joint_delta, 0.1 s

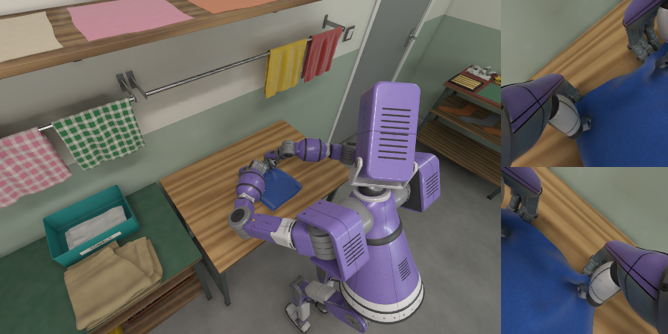R joints 82 25 -71 78 37 -64 47, 606 -68 14, -8 -1 -100, 99 14 -8, 7, tips 16 41 119, 20 62 123, 4 65 123, -13 68 122. L joints 80 27 -69 84 33 -69 55, 592 86 14, -9 0 -100, -100 1 9, 5, tips 17 -44 118, 21 -62 123, 4 -66 123, -13 -69 122. Torso joints 435. Base. Camera -60 556 1052, 53 -39 -75, -57 -82 2

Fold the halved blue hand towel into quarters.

R499499501498505500497493t500505499i500493499m500497500r500495500 L501498500495509496495495t500491498i500509498m500506500r500506500 B500500500
